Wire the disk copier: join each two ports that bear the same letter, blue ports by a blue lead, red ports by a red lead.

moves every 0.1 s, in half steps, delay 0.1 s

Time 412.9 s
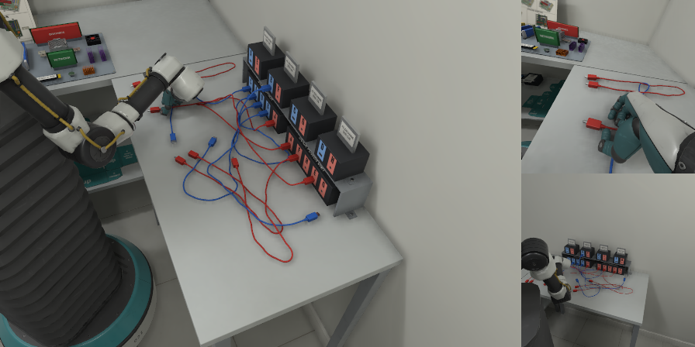C549 R437708495459591499489497599009t517530607i518564607m506543574r490540566l479539560e413663409

R489504498i500495500
R489502498i501494500
hold
Rt500501501i501495500
Rt500502501i500495500
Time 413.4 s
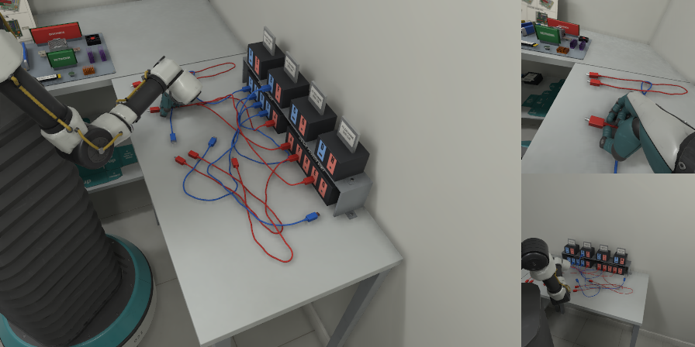C549 R436710495460591499489497599000t517535606i519557608m507543574r490540566l479539560e412664409

Ri500495499
Rt500498500i500499499
Rt501503498i501495497m500500499r500500499l500500499
R496492499t501507496i502492495m500500497r500500497l500500497
R496470499t501510496i502490494
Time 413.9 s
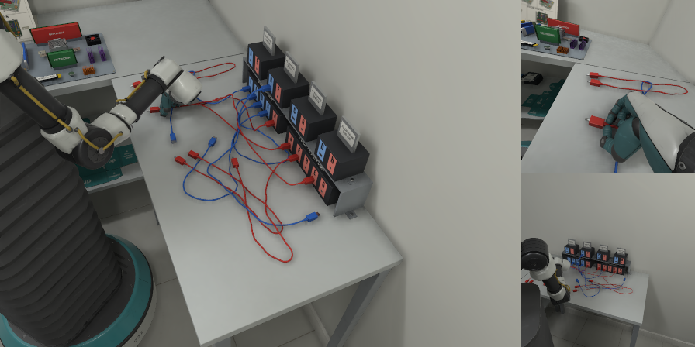C549 R436710495459591499489497599000t517535605i519553608m507543574r490540566l479539559e412664409

R507442500500504500500t501508496i501492495m500500497r500500497l501500497
R524416497501512498500t501505498i500495497m500500497r500500497l501501498
R545412489501528498500i499496498m500500497r500500497l501501498
R563430477500546500500i499496498m500500497r500500497l500500498
R574444468499560502500t501506498i501494497m500500497r500500497l500500498
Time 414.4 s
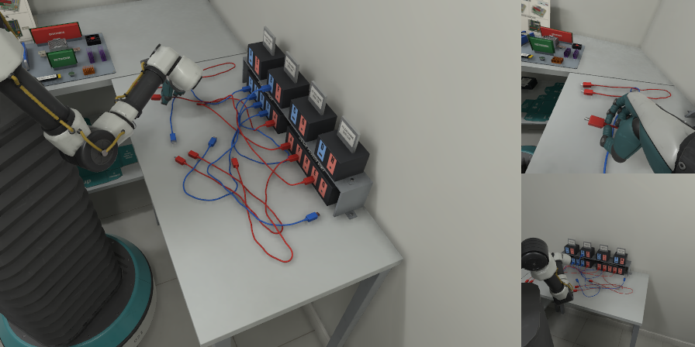C549 R440696494460592503498496600000t517536606i520552608m507543569r490540561l479540555e416663404

R579450464500566500500t501505498i501495497m500500497l500500498
R578450465500566500500t501506497i501494496m500500497r500501497l500501498
R577452467500566500500t501508496i500492495m500500497
R575454470500564500500t501509496m500501498l500501499
R568456473500560500500t501510495i499491494m500501498r499501499l500501499
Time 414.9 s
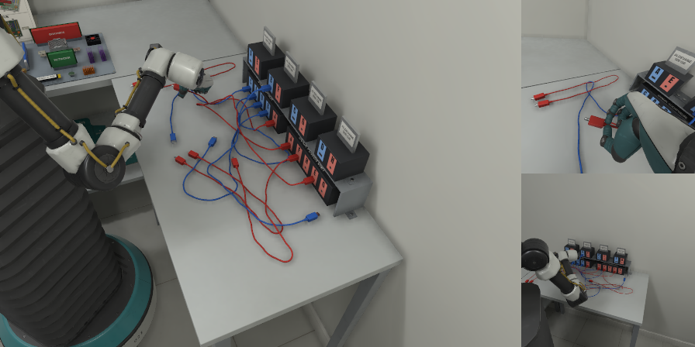C549 R460683487467591523550497586000t517536606i522551608m507544565r490541557l479541552e425659387

R558462478500550500500t501511494i498491494m500501499
R543472483500538500500r500501499
R527482489500524500500r500502499
Rt502507497i500493496
Rt501505498i500495497
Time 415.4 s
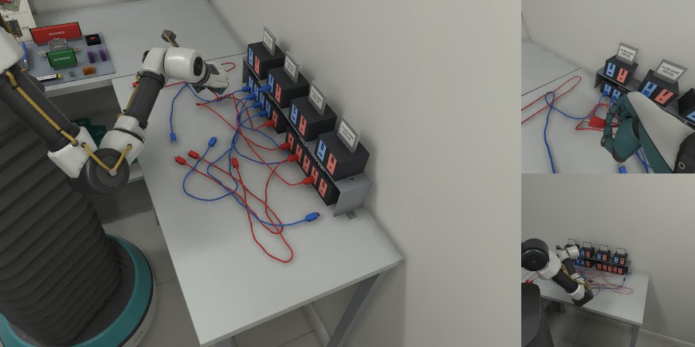C549 R474676482477591534579497561000t517537606i520551608m507545563r490542556l478542551e428656382

hold
hold
hold
B500501500
B506507500
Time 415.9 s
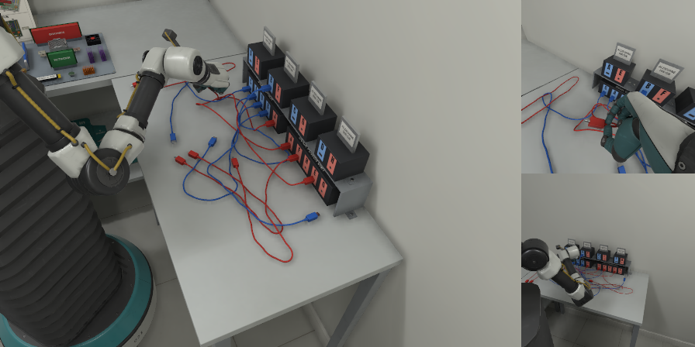C549 R474675482478591534580497560000t517537606i520552608m507545563r490543556l478542551e428656382

B515519499
B525531498
B531539498
B532539499
B526533499
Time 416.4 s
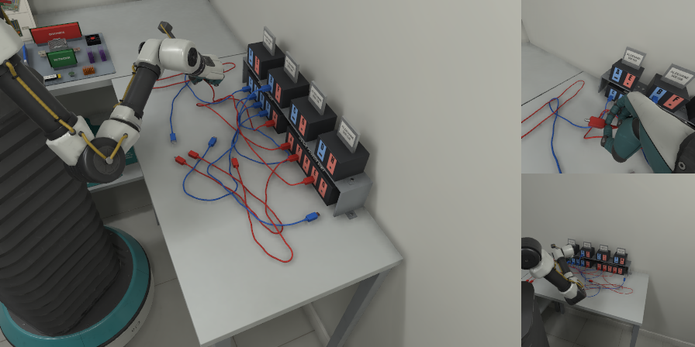C549 R469675493478591535580497560000t517537606i520552608m507545563r490543556l478542551e422657396

B516521499
hold
hold
hold
hold
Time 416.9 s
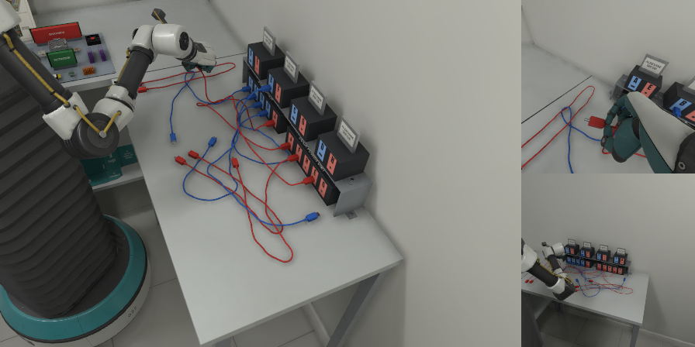C549 R464675505478591534580497560000t517537606i520552608m507545563r490543556l478542551e419655404

hold
hold
hold
hold
hold
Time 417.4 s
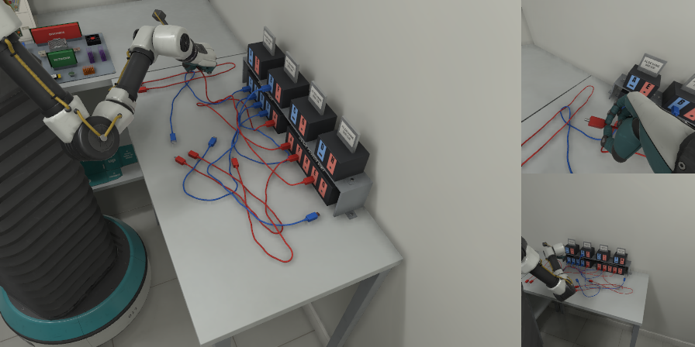C549 R464675505478591534580497560000t517537606i520552608m507545563r490543556l478542551e418656406

hold
hold
hold
R501496503500510500500
R506496502500522500500
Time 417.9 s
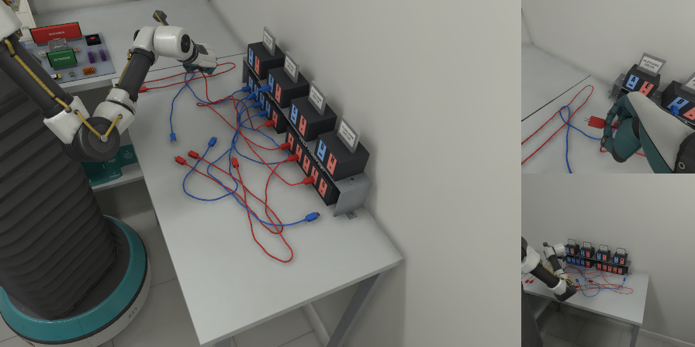C549 R465675504478591534580497560000t517537606i520552608m507545563r490543556l478542551e418656405

R513494499500538500500
R518494498500550500500
R523494498500560500500
R524494499498564499500t502507497i501493496
R525494498498566499500t502508496i501492495
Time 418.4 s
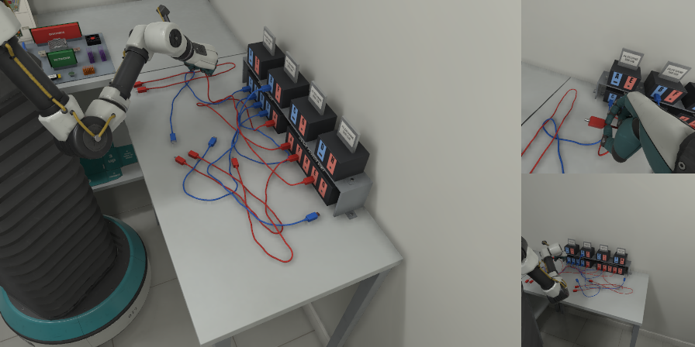C549 R469675504490591540595497530000t517537606i520552608m507545563r490543556l478542551e410661414

R524494499498566499500t502509496
R525494498498568499500t502510495i500491494
R524494499498568499500t502511494i501490493
R526494500499568497500
R526494500499566497500i502490493
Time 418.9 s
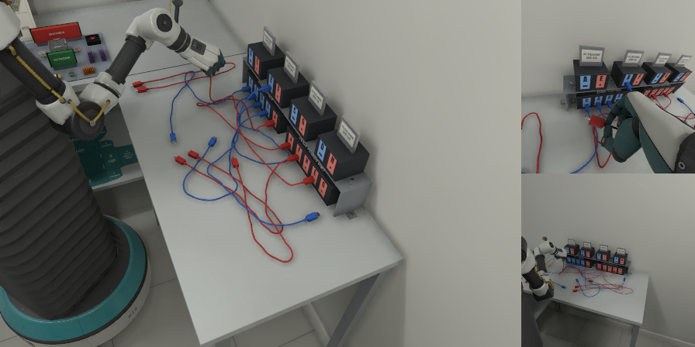C549 R477674503513591538596497473000t516537606i519551608m507545563r490543556l478542551e401664434

R526494500500566500500
R526492500500566500500t502508496i501492495
R526492500500566500500t502507497i501493496
R528494501498566499500t502505498i501495497
R528496504500564500500
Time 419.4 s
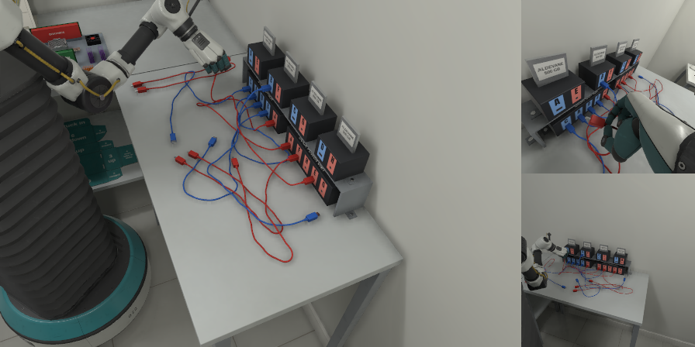C549 R485673503533591525566497425000t516537606i519551608m507545563r490543556l478542551e403657452

R532500506500558500500
R535514509500540500500i501494496
R538528511500522500500t502507497i502493496
R537532512t501506497i501494496
R530526512500502500500t502507497i500493496
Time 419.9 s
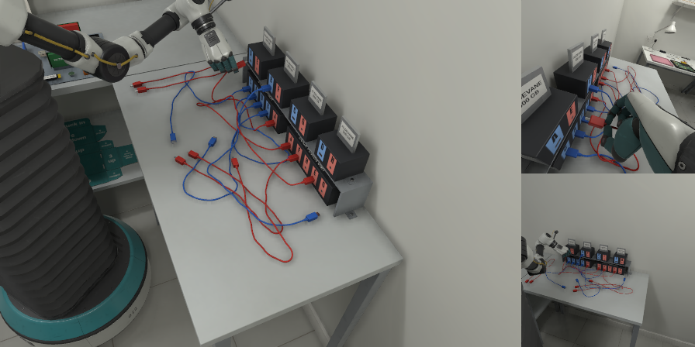C549 R494676505540591509531496405000t517537606i521552608m507545563r490543556l478542551e413644466

R514514507t501508496i499492495
R503504502t501507497i500493496
Rt502505497i500495496
hold
Rt502505497
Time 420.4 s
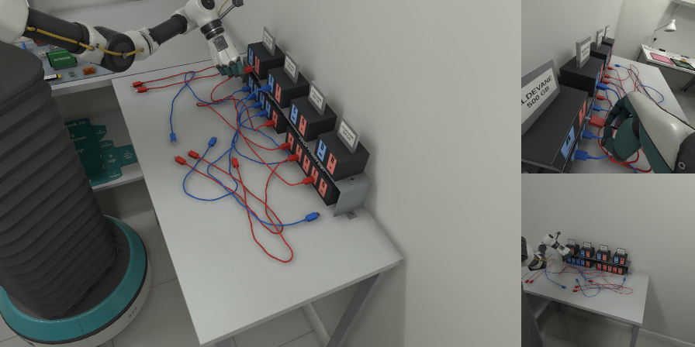C549 R498680506540591509530496405000t516537607i519552608m507545563r490543556l478542551e416640469

hold
hold
hold
hold
R501502496499500502500
R504508493498500503500
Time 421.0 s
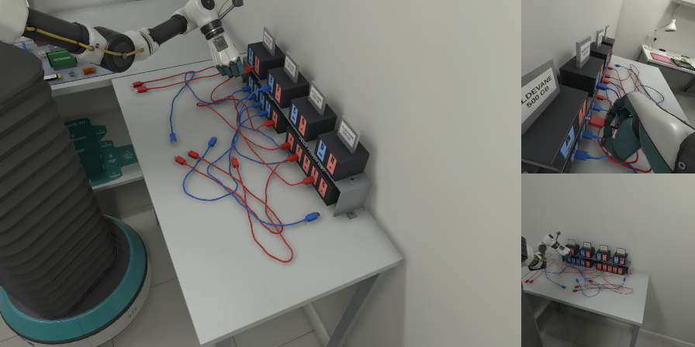C549 R498680506540591509530496405000t517536606i520552608m507545563r490543556l478542551e416640469

R508506495496500502500
R507500500
R505496503
R503496502
R503496502
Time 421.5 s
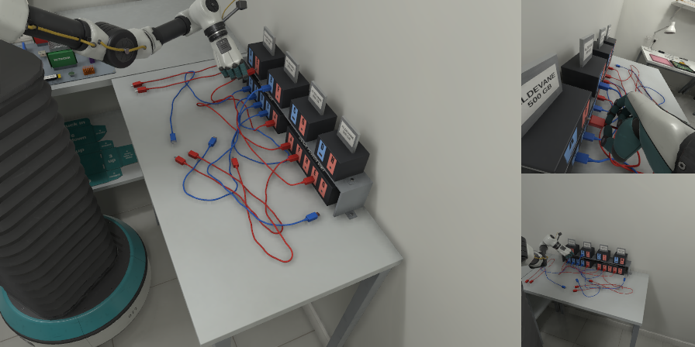C549 R500682506538592507530495405000t517536606i520552608m507545563r490543556l478542551e417638470

R506494502t502507497i501493496
R505494503t502508497i501492496
R507492504t502509496i500491495
hold
R505486508t502510495i498490493
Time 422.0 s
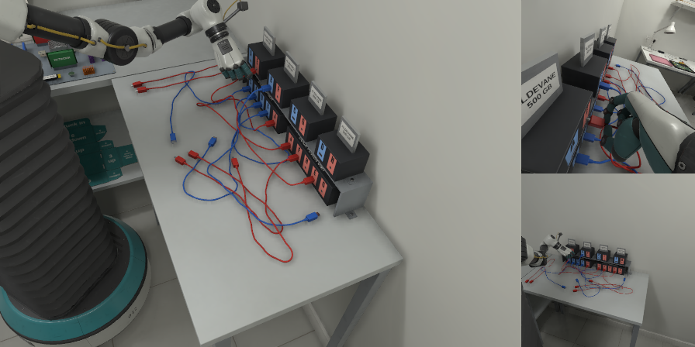C549 R501683506538592507529495405000t516537606i522552609m507545563r490543556l478542551e418636471

R501486506t503511494i501489492
R501482506
R502482504
R502484504
R503486502
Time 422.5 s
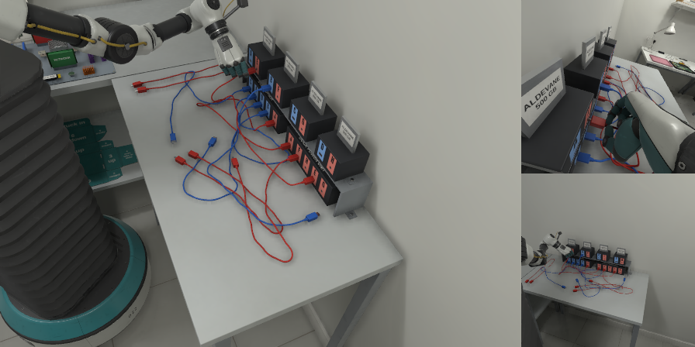C549 R501681507538592507530495405000t514537606i519552608m507545563r490543556l478542551e418636472

hold
hold
hold
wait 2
R497492501
R492494497
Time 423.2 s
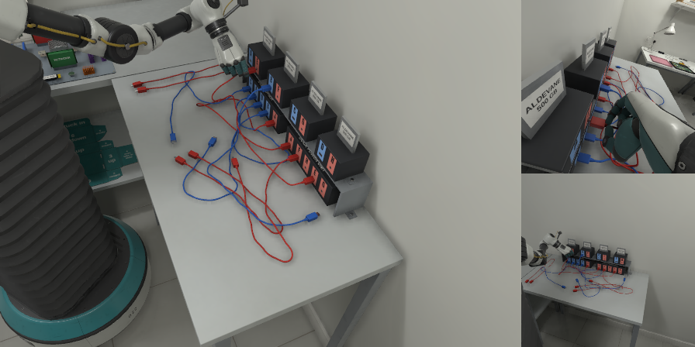C549 R501680507538592507530495405000t514537606i519552608m507545563r490543556l478542551e418635472

R486494496
R484494495t504509495i502490494
R484494495t504508496i502491495
Ri501493495
Rt503506497i501495496
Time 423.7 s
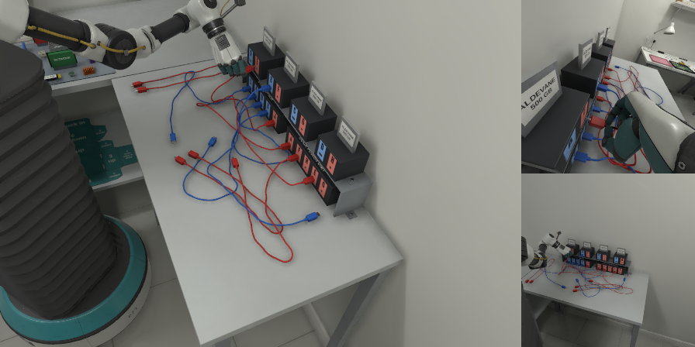C549 R499680506538592507530495405000t515537607i519551608m507545563r490543556l478542551e417639470

hold
Ri501494497
R498496499
hold
hold
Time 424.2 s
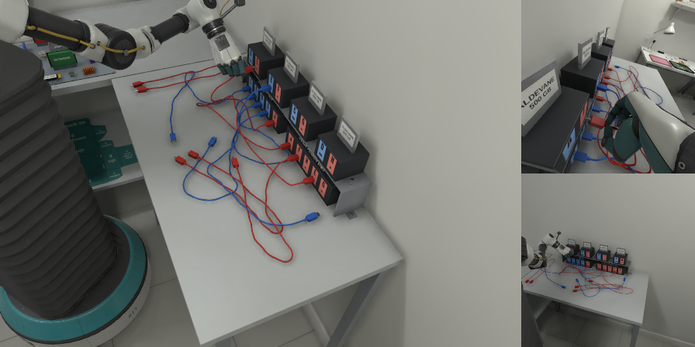C549 R499680506538592507530495405000t515536607i519551608m507545563r490543556l478542551e417639470

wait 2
R500504500503504502500
R502510501504508505500
R504508501
R502502501
R502496501
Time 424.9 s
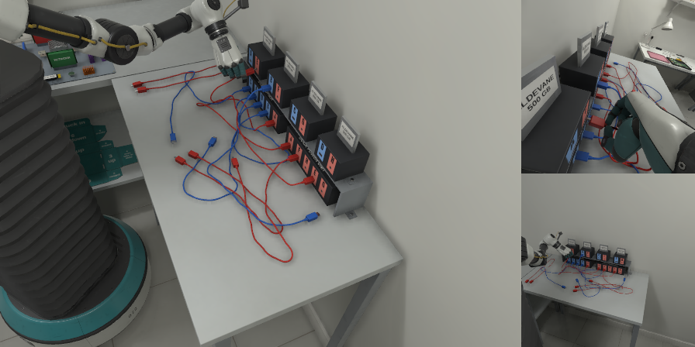C549 R500682506536593507526497404000t515536607i519551608m507545563r490543556l478542551e418636472

R502494501
R504494501
R506496502
R506496502t503508496i502493495
R505494503t503509496i502492495
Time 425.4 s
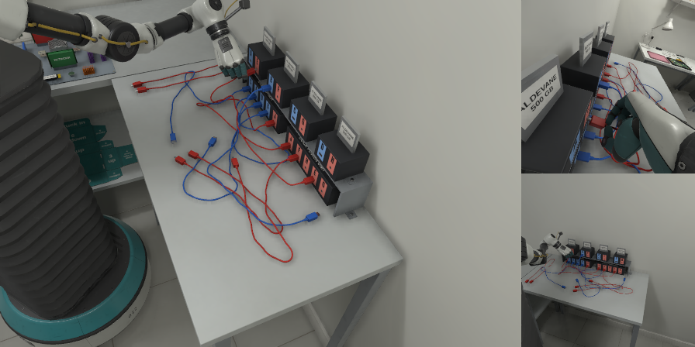C549 R501682507536593507527497404000t515536607i519551608m507545563r490543556l478542551e419634472

R505490503t503510495i501491494
R505486503i500490493
R503484502t504511494i502489493
R504482501
R504484501
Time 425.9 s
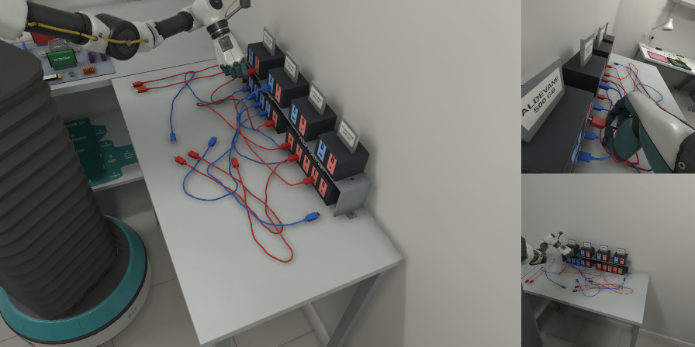C549 R501681507536593507527497404000t514537606i519552608m507545563r490543556l478542551e419634473

R504484501
hold
R505488503
hold
hold
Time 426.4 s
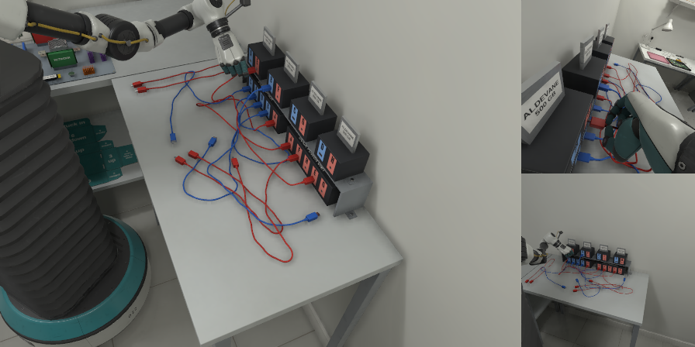C549 R501680507536593507527497404000t514537607i519552608m507545563r490543556l478542551e419634473

hold
hold
hold
R498492499
R492492497
R487494494
